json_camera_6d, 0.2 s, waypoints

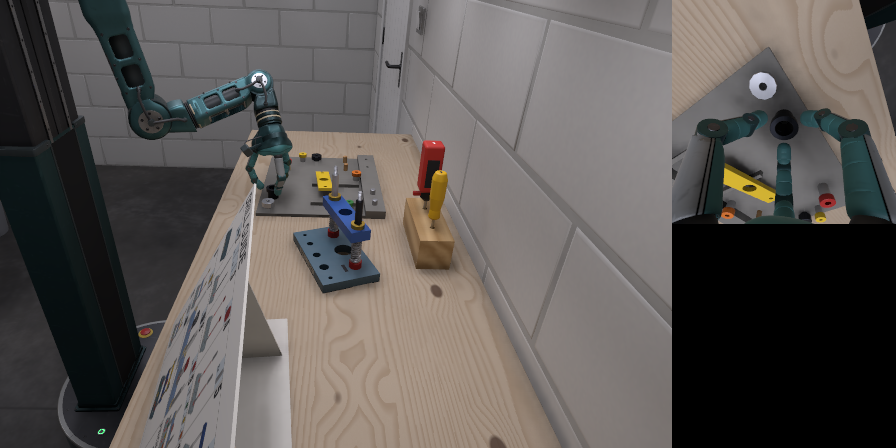R -162 -102 1154, -4 86 50, -47 -46 75, 45, tips 0 -31 153, 27 16 152, -27 15 153. Base. Camera 547, 4 -86 -51
{"arm": {"position": [-0.162, -0.102, 1.154], "rotation": [-0.883, 0.203, -0.423, -0.467, -0.463, 0.753], "gripper": 0.045, "thumb": [0.000, -0.031, 0.153], "index": [0.027, 0.016, 0.152], "middle": [-0.027, 0.015, 0.153]}, "base": [0.000, 0.000, 0.000]}

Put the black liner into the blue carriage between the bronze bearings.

{"arm": {"position": [-0.162, -0.097, 1.157], "rotation": [-0.883, 0.205, -0.422, -0.467, -0.462, 0.754], "gripper": 0.045, "thumb": [0.000, -0.031, 0.153], "index": [0.027, 0.016, 0.152], "middle": [-0.026, 0.016, 0.153]}, "base": [0.000, 0.000, 0.000]}
